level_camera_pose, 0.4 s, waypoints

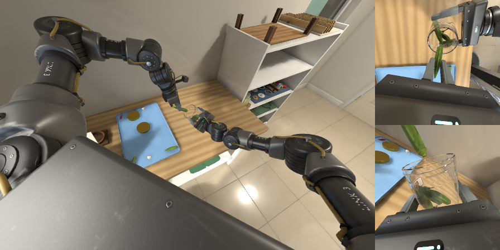R 45 570 496, -50 32 80, 57 -57 59, 82. L -43 478 472, 30 95 6, 21 -1 -98, 16. Base. Head 26 53. Camera 720, 0 80 59, 100 0 0
R511642374450532580557443559082 L489619368530595506521499402016 B500500500 E500500

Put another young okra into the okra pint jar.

R511642374449532580557443559070 L500626370530595506522499402010
